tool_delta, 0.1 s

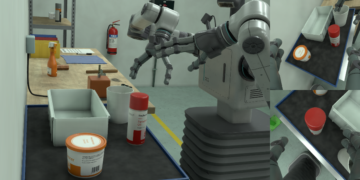R 74 283 1179, -23 84 -48, -90 0 43, 112, tips 0 -65 146, 12 64 146, -12 64 146. L 128 168 932, -67 55 50, 73 37 57, 126, tips 0 75 145, 12 -74 147, -12 -74 147. Camera 1467, 2 27 96, 100 -8 0

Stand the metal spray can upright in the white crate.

R500500514500500500485t500509500i500491500m500491500 L500500500500500500500
